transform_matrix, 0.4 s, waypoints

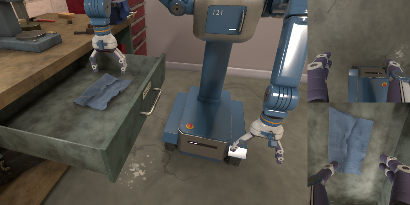R 496 -425 748, 0 0 -100, -20 98 0, 99, tips 0 -59 145, 12 58 147, -12 58 147. L 589 176 539, 5 -1 -100, 1 -100 1, 126, tips 0 75 145, 12 -74 147, -12 -74 147. Camera 1103 -30 1085, -76 -26 -59, -30 95 -3
right matrix: -0.980 -0.197 -0.005 0.496 -0.197 0.980 -0.001 -0.425 0.005 0.000 -1.000 0.748; gripper: 0.099; thumb: 0.000 -0.059 0.145; index: 0.012 0.058 0.147; middle: -0.012 0.058 0.147
left matrix: 0.999 0.008 0.050 0.589 0.008 -1.000 -0.006 0.176 0.050 0.007 -0.999 0.539; gripper: 0.126; thumb: 0.000 0.075 0.145; index: 0.012 -0.074 0.147; middle: -0.012 -0.074 0.147

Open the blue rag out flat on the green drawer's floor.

right matrix: -0.988 -0.152 -0.001 0.485 -0.152 0.988 -0.001 -0.421 0.001 -0.001 -1.000 0.732; gripper: 0.068; thumb: 0.000 -0.045 0.145; index: 0.012 0.038 0.147; middle: -0.012 0.038 0.147
left matrix: 0.999 0.009 0.050 0.589 0.009 -1.000 -0.005 0.176 0.050 0.005 -0.999 0.539
